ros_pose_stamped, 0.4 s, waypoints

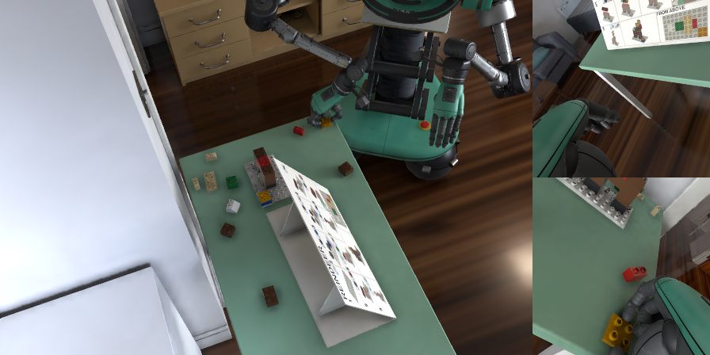R 487 -174 -5, 1 0 -100, 52 -85 1, 19, tips 17 21 106, 17 66 107, 6 44 74, -10 41 66, -22 39 60. L 543 155 151, 0 0 -100, -100 0 0, 96, tips 15 12 123, 21 -106 124, 4 -106 125, -13 -107 122, -28 -104 102. Base. Camera 1627 90 1546, -49 -21 -84, -27 96 -8
right_pose: {position: {x: 0.4868, y: -0.1744, z: -0.0046}, orientation: {x: 0.962, y: 0.273, z: 0.005, w: 0.002}}
right_gripper: {position: 0.0185}
right_thumb: {thumb_x: 0.0166, thumb_y: 0.0213, thumb_z: 0.1062}
right_index: {index_x: 0.0174, index_y: 0.0662, index_z: 0.1073}
right_middle: {middle_x: 0.0063, middle_y: 0.0436, middle_z: 0.0742}
right_ring: {ring_x: -0.0101, ring_y: 0.0405, ring_z: 0.0660}
right_little: {little_x: -0.0216, little_y: 0.0386, little_z: 0.0598}
left_pose: {position: {x: 0.5434, y: 0.1552, z: 0.1507}, orientation: {x: 0.707, y: -0.707, z: 0.000, w: 0.000}}
left_gripper: {position: 0.0960}
left_thumb: {thumb_x: 0.0151, thumb_y: 0.0120, thumb_z: 0.1231}
left_index: {index_x: 0.0211, index_y: -0.1057, index_z: 0.1242}
left_middle: {middle_x: 0.0040, middle_y: -0.1062, middle_z: 0.1253}
left_ring: {ring_x: -0.0125, ring_y: -0.1069, ring_z: 0.1215}
left_little: {little_x: -0.0281, little_y: -0.1044, little_z: 0.1022}
base: {forward: 0.0000, left: 0.0000, turn_left: 0.000}

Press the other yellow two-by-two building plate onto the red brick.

right_pose: {position: {x: 0.4865, y: -0.1740, z: -0.0066}, orientation: {x: 0.962, y: 0.273, z: 0.003, w: 0.001}}
right_gripper: {position: 0.0012}
right_thumb: {thumb_x: 0.0176, thumb_y: 0.0329, thumb_z: 0.1040}
right_index: {index_x: 0.0194, index_y: 0.0576, index_z: 0.1040}
right_middle: {middle_x: 0.0063, middle_y: 0.0437, middle_z: 0.0694}
right_ring: {ring_x: -0.0100, ring_y: 0.0406, ring_z: 0.0613}
right_little: {little_x: -0.0200, little_y: 0.0394, little_z: 0.0552}
left_pose: {position: {x: 0.5441, y: 0.1556, z: 0.1509}, orientation: {x: 0.707, y: -0.707, z: 0.000, w: 0.000}}
base: {forward: 0.0004, left: 0.0002, turn_left: 0.000}
